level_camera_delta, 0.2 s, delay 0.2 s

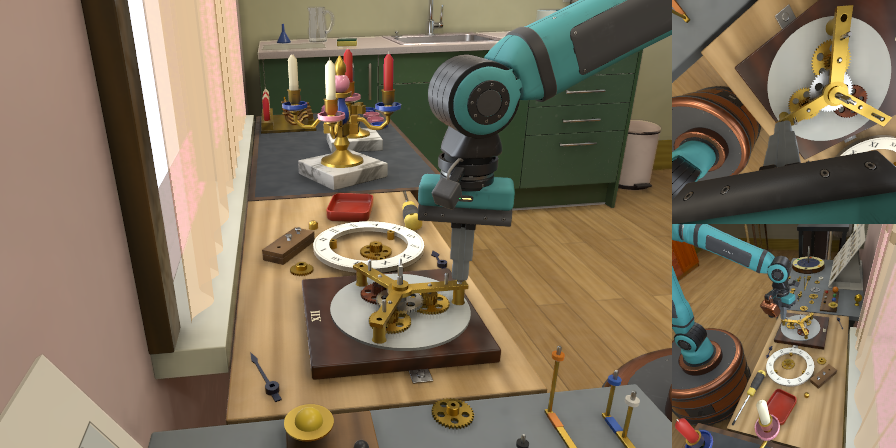R 153 343 644, 0 100 0, -97 0 24, 0. Camera 417, -1 39 92, 100 3 0

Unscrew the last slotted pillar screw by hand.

R501506500500437500501
